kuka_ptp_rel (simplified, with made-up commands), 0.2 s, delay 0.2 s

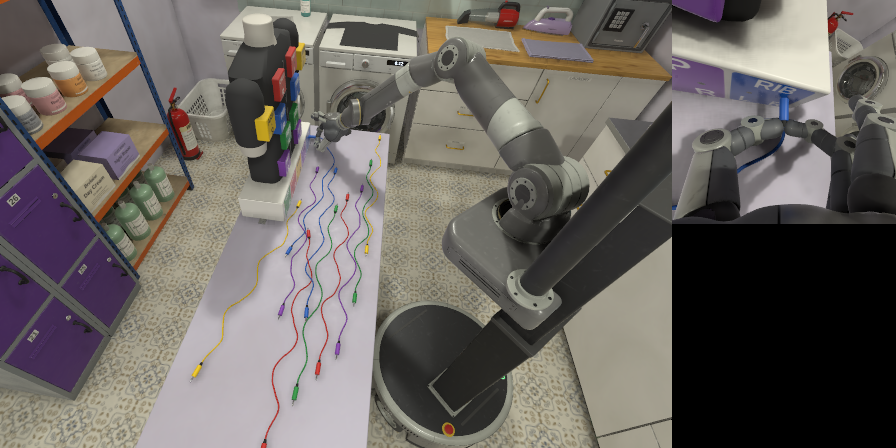R joints 16 69 24 75 1 -2 20, 892 47 39, 67 21 -71, 65 -63 42, 0, tips 0 -13 157, 30 93 177, 0 10 159, -30 101 175. Torso joints 859. Base. Camera -98 689 887, 51 -39 -76, -58 -81 3

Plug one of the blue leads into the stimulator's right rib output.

PTP_REL {A1 -0.12, A2 -0.04, A3 -0.08, A4 0.07, A5 0.08, A6 -0.08, A7 0.08}
GRIP(10.9)
SET_thumb({thumb_x 0.0, thumb_y -9.6, thumb_z 3.3})
SET_index({index_x 0.0, index_y 10.4, index_z -6.1})
SET_middle({middle_x 0.0, middle_y 13.8, middle_z 5.3})
SET_ring({ring_x 0.0, ring_y 12.0, ring_z -8.7})
SET_base({forward -0.1, left 0.0, turn_left -0.06})
